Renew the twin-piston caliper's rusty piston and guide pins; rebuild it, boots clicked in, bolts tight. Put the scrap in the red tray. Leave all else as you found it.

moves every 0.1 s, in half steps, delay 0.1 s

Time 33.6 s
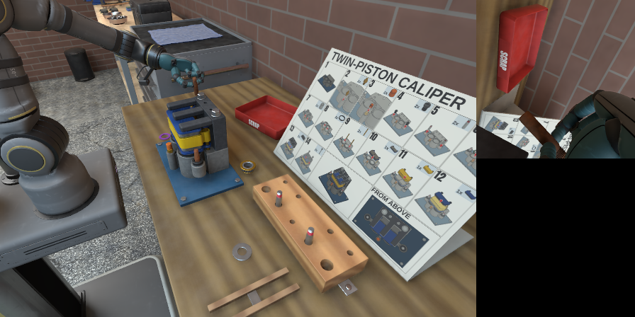C538 R473570423552548429582494557000t517531591i515548592m505538553e394515377

R577534547547508527500
R578538545547508527500t501525478
R578540545547510527500
R576540545547510527500
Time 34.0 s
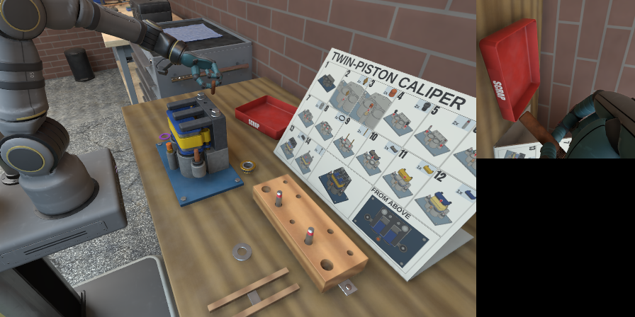C538 R484577431541570442585493551000t517530591i515548592m505538553e406517379

R576540545547510527500
R576540545545508526500
R576540545545508526500
R577540543547508527500
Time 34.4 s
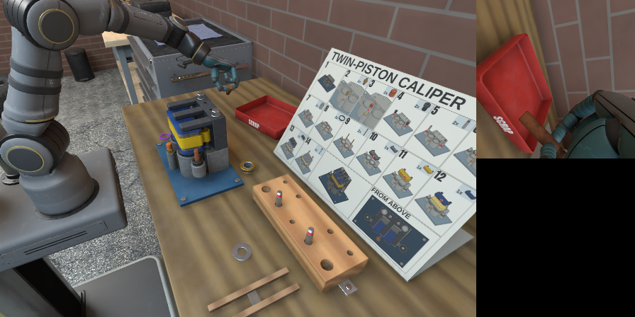C538 R495583438527587458589494545000t517530591i515548592m505538553e418522380

R577540543547510527500e581552500
R578540541547510527500
R577542543547510527500
R575542542546508524500
